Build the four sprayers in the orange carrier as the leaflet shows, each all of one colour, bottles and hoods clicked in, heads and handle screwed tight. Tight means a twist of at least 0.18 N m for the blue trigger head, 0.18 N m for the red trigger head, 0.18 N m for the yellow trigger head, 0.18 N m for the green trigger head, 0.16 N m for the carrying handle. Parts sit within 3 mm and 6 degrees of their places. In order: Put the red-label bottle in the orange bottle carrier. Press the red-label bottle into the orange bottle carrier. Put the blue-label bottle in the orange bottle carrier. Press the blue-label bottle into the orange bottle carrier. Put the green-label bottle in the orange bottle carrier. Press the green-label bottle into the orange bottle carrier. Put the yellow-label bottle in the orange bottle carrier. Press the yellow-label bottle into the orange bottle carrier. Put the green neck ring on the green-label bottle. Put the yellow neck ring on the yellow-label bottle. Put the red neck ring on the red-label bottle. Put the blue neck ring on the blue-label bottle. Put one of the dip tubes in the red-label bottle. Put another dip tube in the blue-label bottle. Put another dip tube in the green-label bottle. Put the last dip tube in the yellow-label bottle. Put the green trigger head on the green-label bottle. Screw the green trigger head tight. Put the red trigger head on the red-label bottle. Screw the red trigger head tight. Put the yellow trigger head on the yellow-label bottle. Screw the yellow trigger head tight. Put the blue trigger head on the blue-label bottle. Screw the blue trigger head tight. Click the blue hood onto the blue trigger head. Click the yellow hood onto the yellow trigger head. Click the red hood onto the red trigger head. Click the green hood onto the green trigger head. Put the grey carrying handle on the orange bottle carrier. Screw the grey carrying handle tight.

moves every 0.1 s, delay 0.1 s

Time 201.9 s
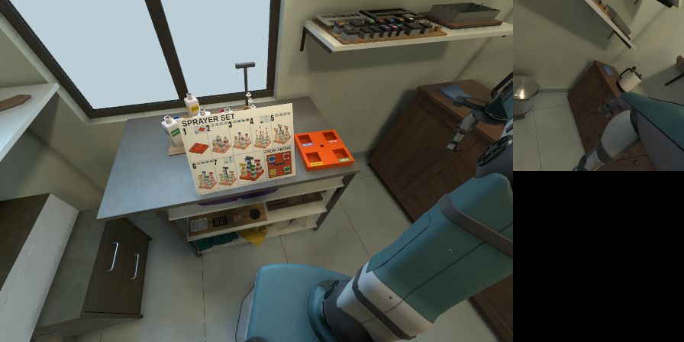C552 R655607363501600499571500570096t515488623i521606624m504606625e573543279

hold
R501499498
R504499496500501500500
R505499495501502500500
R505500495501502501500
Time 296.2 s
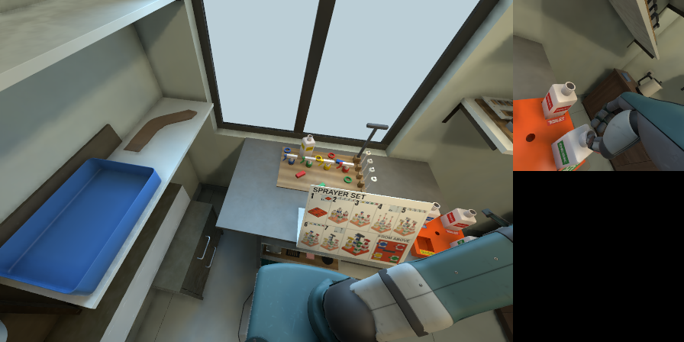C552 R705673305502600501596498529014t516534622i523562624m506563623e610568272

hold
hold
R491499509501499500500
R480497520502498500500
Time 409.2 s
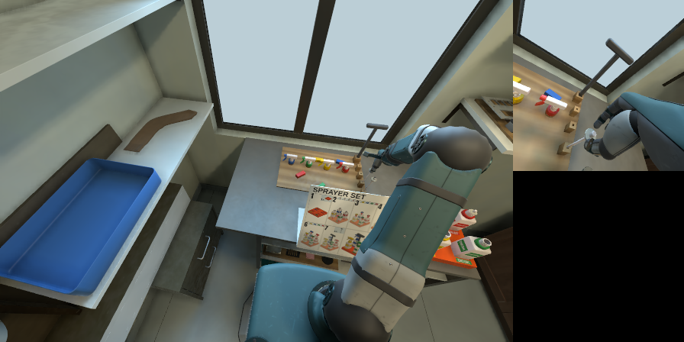C552 R633677389500600500556500583013t515527624i515566625m506543574e583566307

Rt500505500i500495500
Rt500504500i500494500
Rt500504500i500495500
Rt500504500i501494500
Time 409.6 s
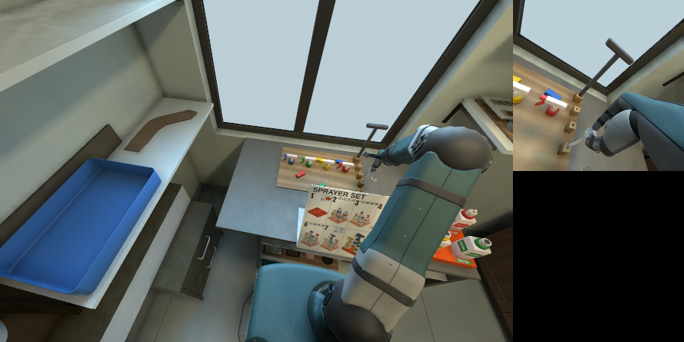C552 R633677389500600500556500583004t515533624i515560626m506543574e583566307

Rt500505500i501494500
Rt500501499i500497499
Rt501505498i501494497m500500499
Rt501509497i502491496m500500497
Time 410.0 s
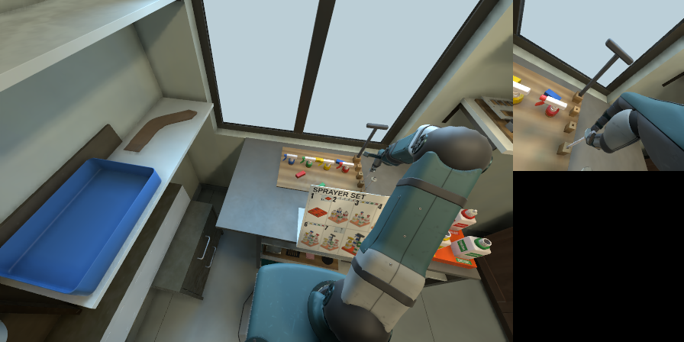C552 R633677389500600500556500583000t515535625i516556627m506543574e583566307

Rt501512496i502490496
Rm500500497
Rt501508498i501492498m500500497
Rt500504499i500495498m500500497
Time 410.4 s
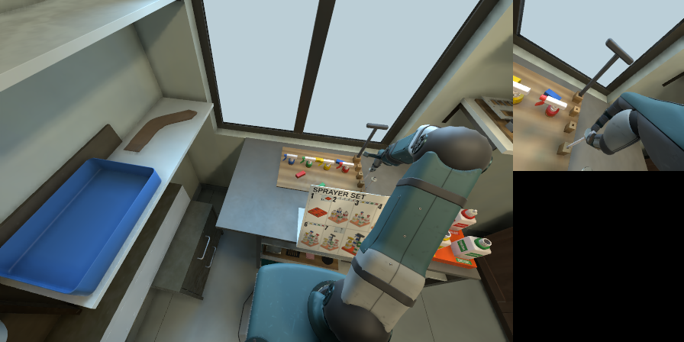C552 R633677389500600500556500583000t515536624i516556626m506544571e583566307

Rm500500497
R500498500m500500497
R500489500
R500477500
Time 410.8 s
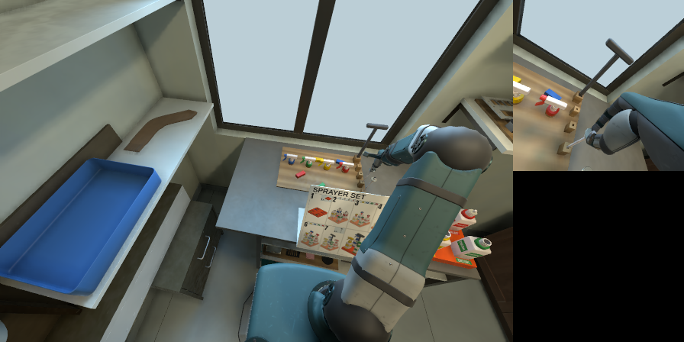C552 R633677388500600500556500583000t515535624i516556626m506544567e583566307

R500469500
R500468498
R503471492500501500500
R507475484500503500500
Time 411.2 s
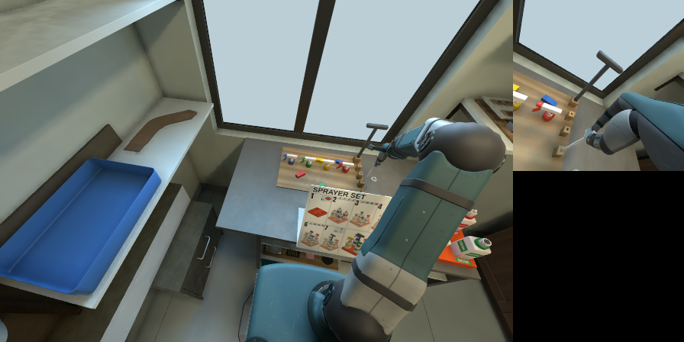C552 R633665388500600500556500583000t515535624i516556625m506544566e580561303

R513477472500505500500
R518476462500506500500
R521475456499508500500t501505499i501495499
R523476454499509500500t501506498i501494498
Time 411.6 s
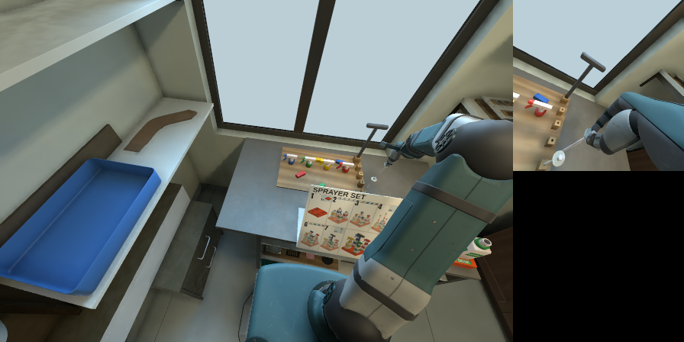C552 R638655378500600501561499579000t515535624i516556625m506544566e578553295

R524479453499509500500t500508498i501492498m500501499
R526481453499510500500i501491497m500501498
R529483453500510500500t501510497m500501498
R530485454500510500500t502511496i502490496m500500498
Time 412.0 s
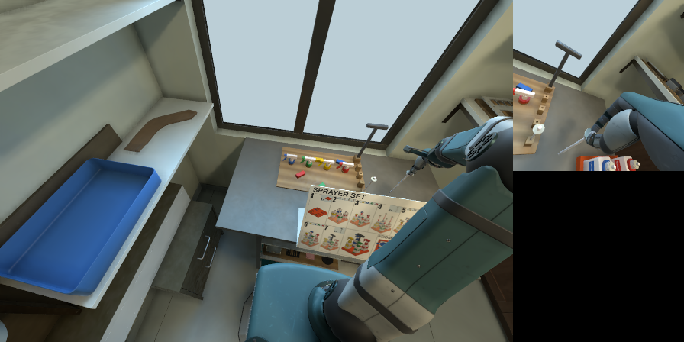C552 R647646359500600500571500570000t515535624i516555626m506544565e576546283

R528490459499509500500m500500498
R525494466499508500500
R520498476499506500500t501511497
R514499483500504500500
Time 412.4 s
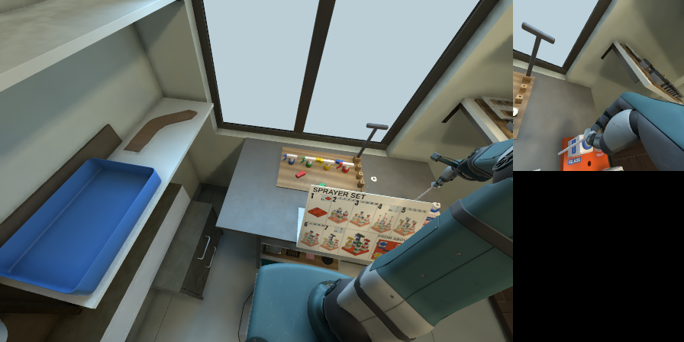C552 R658641342500600500580500560000t515536624i517555625m507545563e577544276

R515500483500504500500
R520499478499505500500
R530498470499507500500
R537497465500509500500
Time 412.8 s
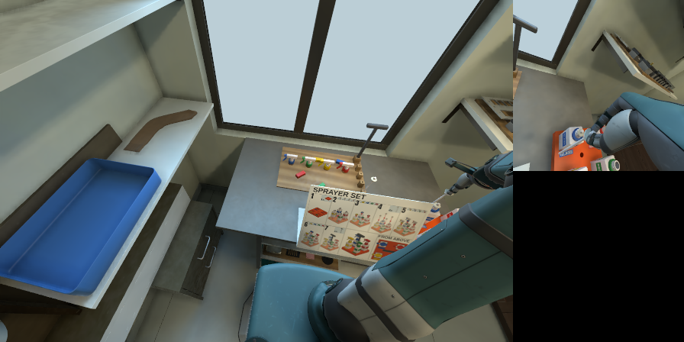C552 R665641335500600500584500554000t515536624i517555625m507545563e579544274

R542495463500510499500
R544494463500510499500
R546492465500509500500
R547491467500509500500
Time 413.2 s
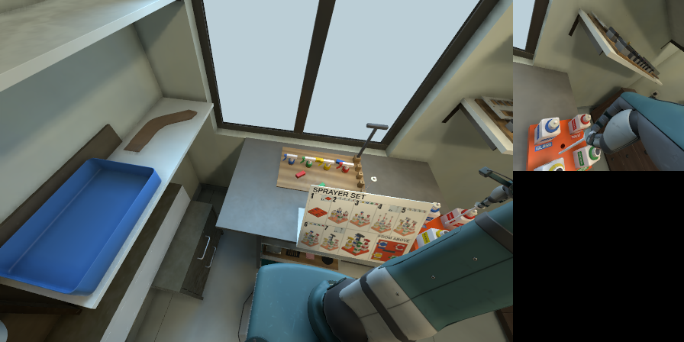C552 R681639321500600500591500543000t515536624i517555625m507545563e586547271

R546491469500508499500
R542492471500507499500
R531498478500505499500
R520504486500503500500
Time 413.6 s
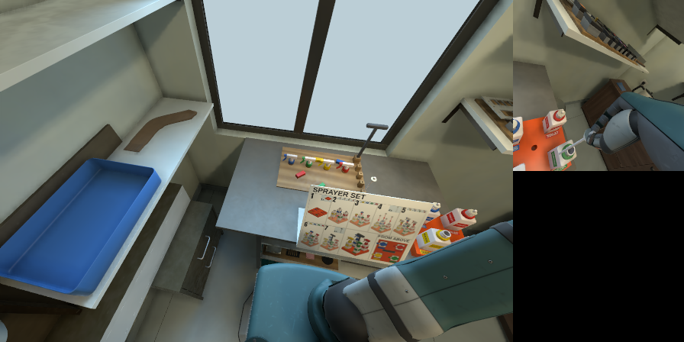C552 R700635308500600500595500532000t515536624i517555625m507545563e595552269

R510504493
hold
R500500498500500499500
hold
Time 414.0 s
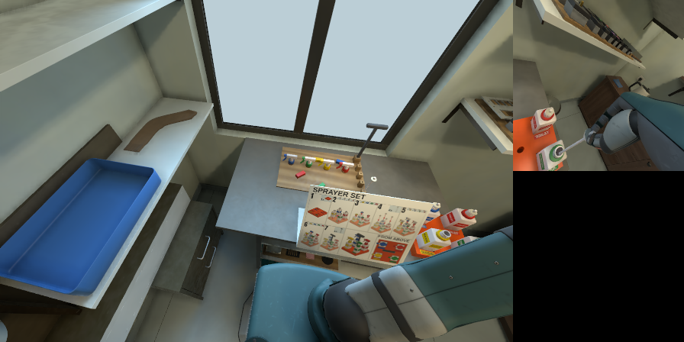C552 R706637305500600500596500529000t515536624i517555625m507545563e599555268

hold
R502509501
R504519503
R503530502500500499500t502511496i501491497
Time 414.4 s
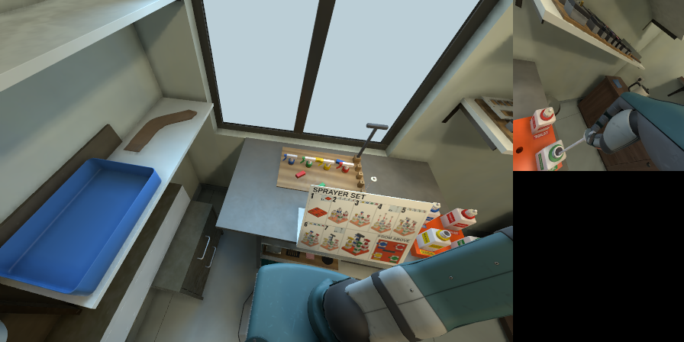C552 R706638304500600500596500529000t515536624i517555625m507545563e600556268

R501536501501500498500
R497540499501500498500
R496542499501501498500
R497543499501501497500
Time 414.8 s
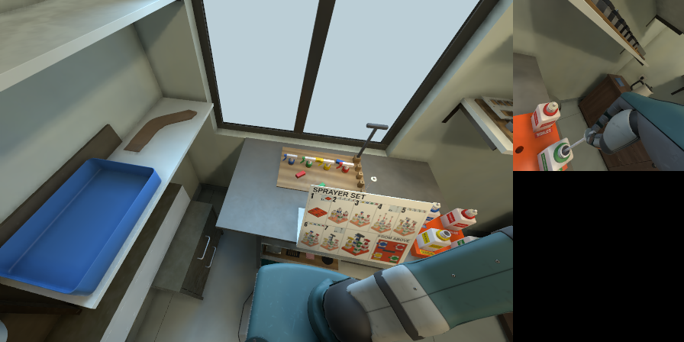C552 R706652305502600501596498529000t515536624i516555626m507545563e604560270

R497541498
R497533499501500498500
R498525499
R499519500
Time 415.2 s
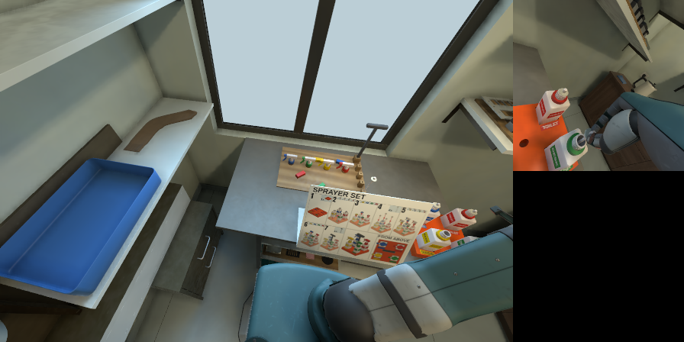C552 R705669304505600502596495528000t515536624i516555626m507545563e608565271

R500514500
R500508500500500500500
hold
hold
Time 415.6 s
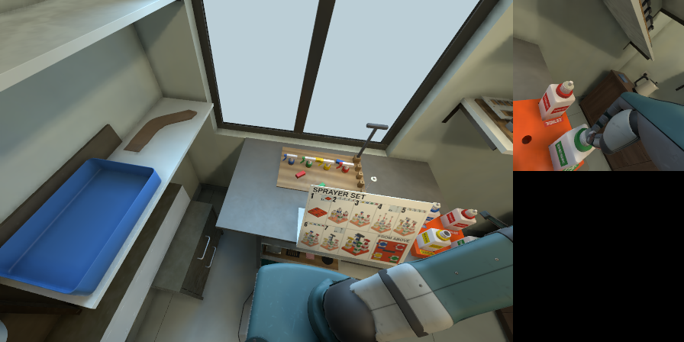C552 R705675304506600502596494528000t515536624i516555625m507545563e610568272

Rt501505498i501495498
Rt500499500i500499500
Rt500498500i500502500
Rt500496500i499504500
Rt500493500i499509500m500500502
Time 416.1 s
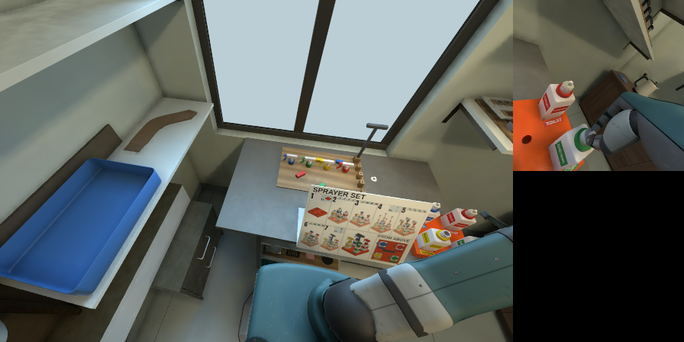C552 R705675304506600502596494528002t515534624i516557626m507545563e610568272

Rt500493500m500497504
Rt500497500i500505500m500499507
R500500500t500501500i500501500m500500504
Rm500500502
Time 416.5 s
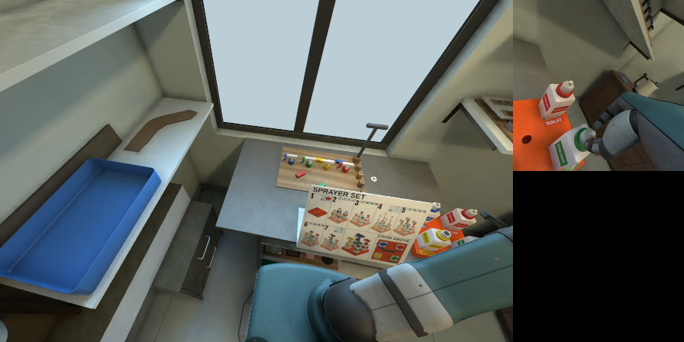C552 R705675304506600502596494528011t515528624i515565626m507543568e610568272

Rm500500502
hold
Rm500500502
Rm500500502
R499496501m500500502
R497488503500499500500m500500502
R494485506t500498501i500502500m500500502
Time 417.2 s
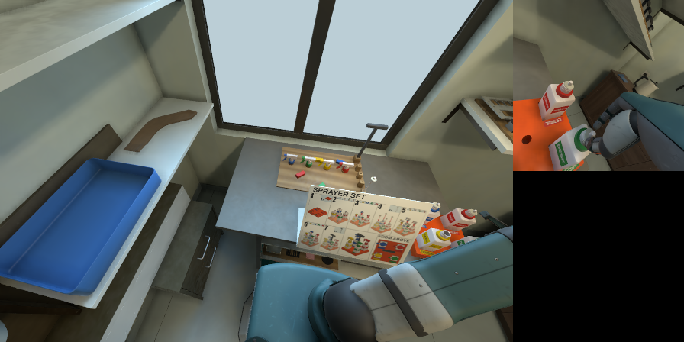C552 R705674304505600502596494528010t515529624i515565626m507543572e610568272

R492490507500498500500t500498500m499501502
R488494511500497501500
R481495518500496501500
R473493526500494501500
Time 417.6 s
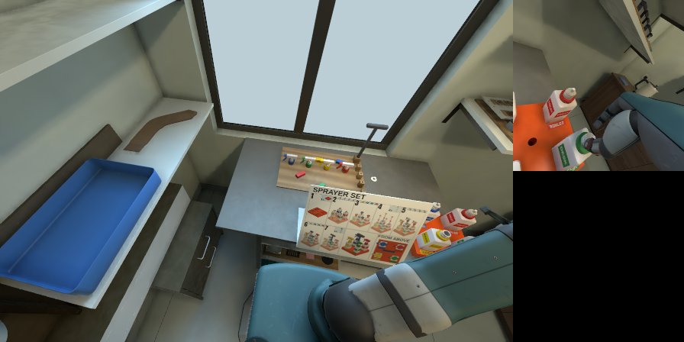C552 R702670308505600502595494531013t515528624i516566626m506543574e607564272

R465491533500492501500
R461490538500491501500
R459491539500490501500
R459493540499490501500
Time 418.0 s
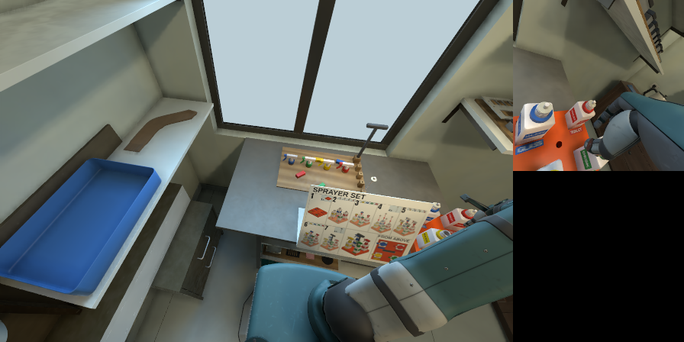C552 R688666320504600502591495540013t515528624i516567626m506544575e600558276

R459494539499490501500
R465496534500492501500
R473498526500494501500
R481499519500495501500
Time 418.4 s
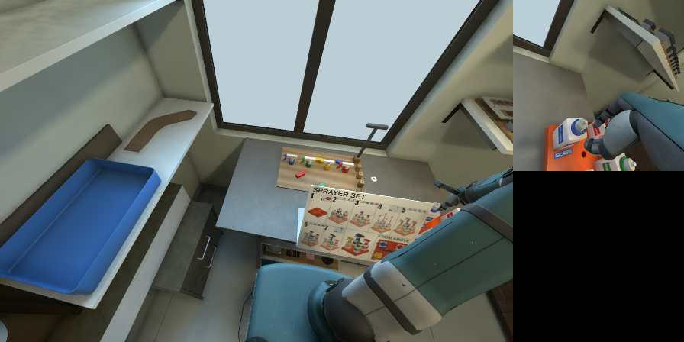C552 R672664335503600502585496552013t515528624i516567626m506544575e592554281

R485500515500496501500
R482501518500496501500
R474501526500493501500
R466500533499491501500
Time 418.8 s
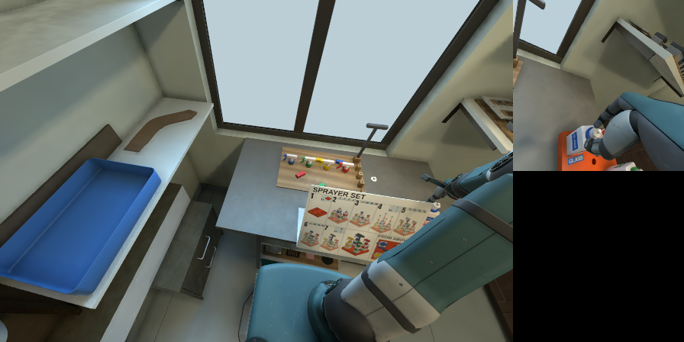C552 R665664342502600502582497558013t515528624i516567626m506544575e589553283

R460500538499490501500
R458501540500489501500
R457502541500489501500
R458503540499489501500
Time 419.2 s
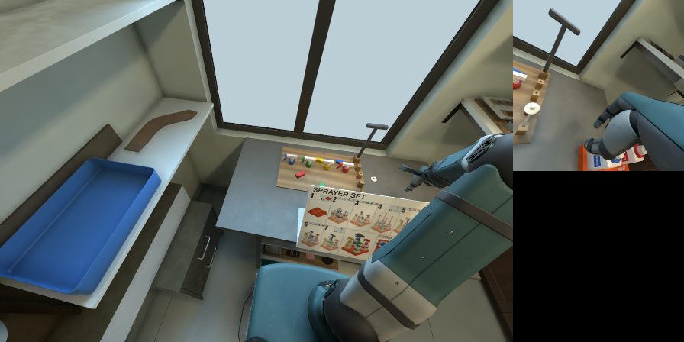C552 R650664357501600501572498569013t515528624i516567626m506544575e584552289

R459503539499489501500
R466505532500491500500
R476509522500494500500
R486510512
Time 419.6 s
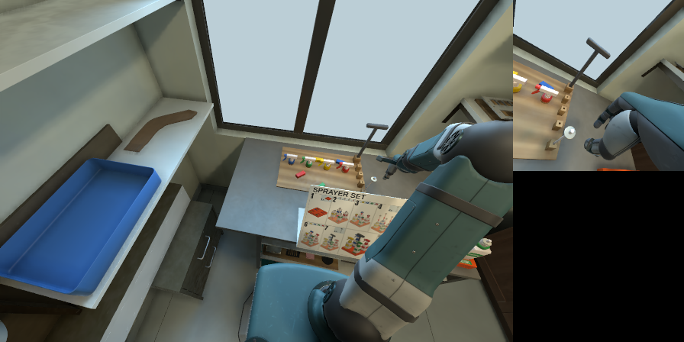C552 R634666372501600500561500579013t515528624i516567626m506544575e579554295

R494505506
hold
R499500500500500500500
hold
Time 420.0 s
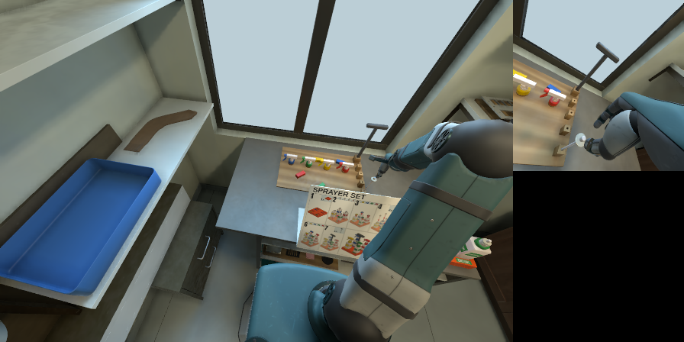C552 R630668375500600500559500581013t515528624i516567626m506544575e578555297

R500506500
R500516500
R500522501
R500520501
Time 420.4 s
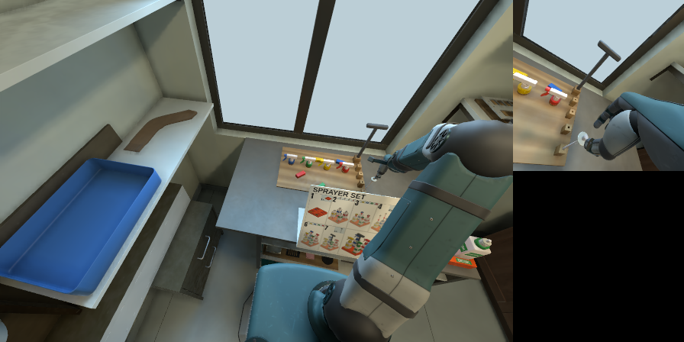C552 R630671375500600500559500581013t515528624i516567626m506544575e579557299

R499513500
hold
R500501500
hold
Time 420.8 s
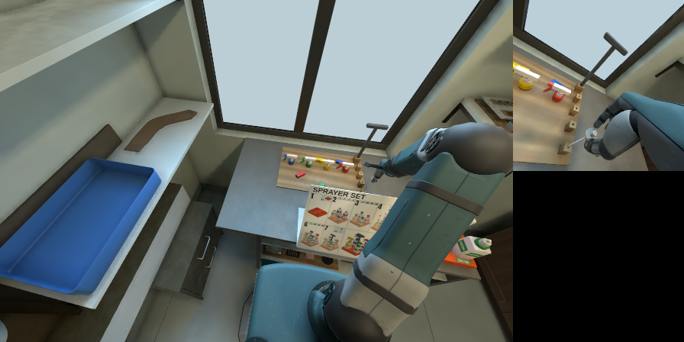C552 R630677375500600500559500581013t515528624i516567626m506544575e581559301

Rt500505500i500494500
hold
Ri500494499
Rt500504500i501493499
hold
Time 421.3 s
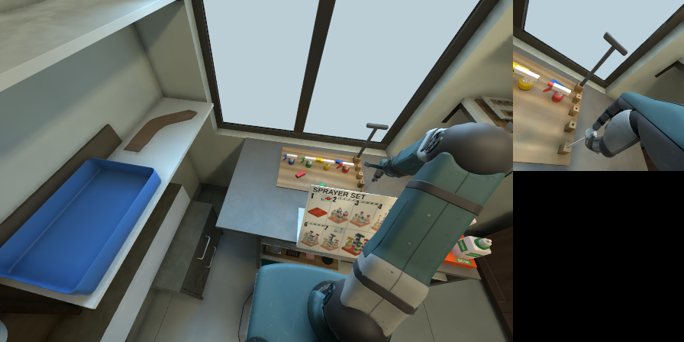C552 R630677375500600500559500581006t515532624i516561626m506544575e581560301

Rt500504500i500496500
Rt500502500
Rt500503499i500498499m500500499
Rt501506498i501494498m500500497
Rt501509497i502491496
Rm501500497
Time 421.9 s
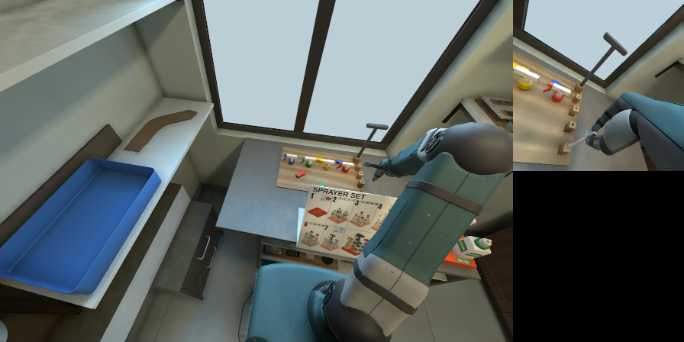C552 R630677375500600500559500581001t515535624i516557625m506544573e581559301

Rm501500497
Ri501491497m500500497
Rm500500497
Rm500500497
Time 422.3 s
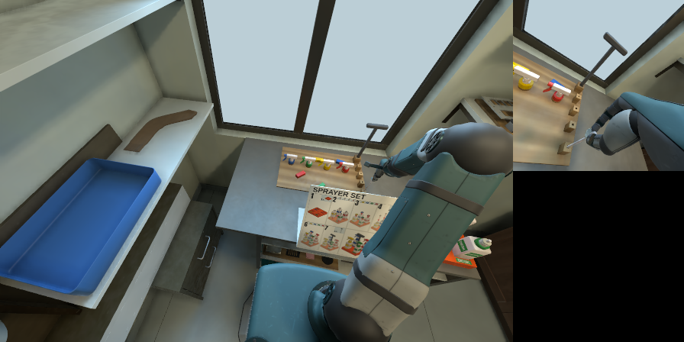C552 R630677375500600500559500581000t515535624i516557625m507544570e581559301

R500494500
R500483500m500500497
R500473499
R500467499m500500497
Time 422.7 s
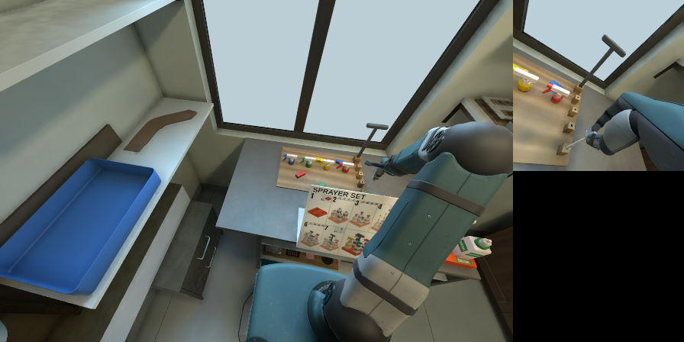C552 R630674375500600500559500581000t515535624i516557625m507544566e580558300

R501469498
R503475495500501500500
R506482492500502500500
R507487491500502500500
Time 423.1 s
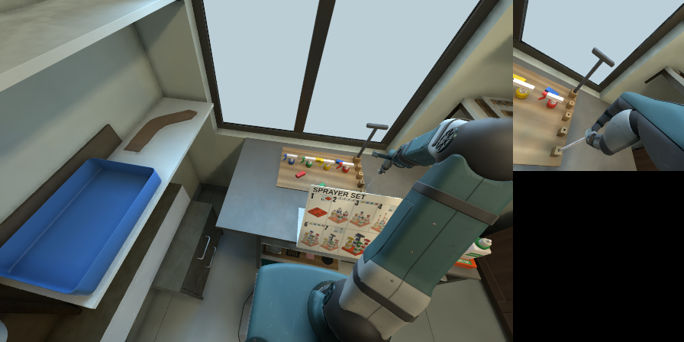C552 R631662374500600500559500580000t515535624i516557625m507544564e576552294

R511486485500504500500
R517479477500506500500
R522473468500507500500
R526472463499508500500
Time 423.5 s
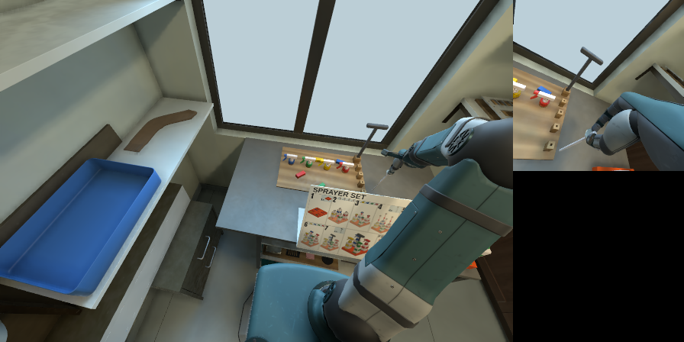C552 R635655368500600501564499577000t515535624i516557625m507544563e575548288

R528474460499509500500
R529478459499510500500
R526484463500509500500
R520491472500507500500
